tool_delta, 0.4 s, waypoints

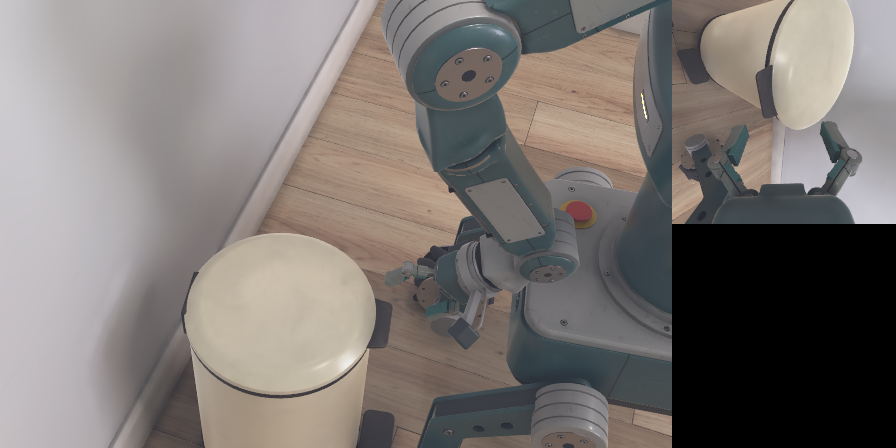R 131 976 690, -70 71 12, -70 -71 11, 70. Camera 1390, 3 77 64, 100 -4 0

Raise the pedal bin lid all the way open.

R501498499499500498500
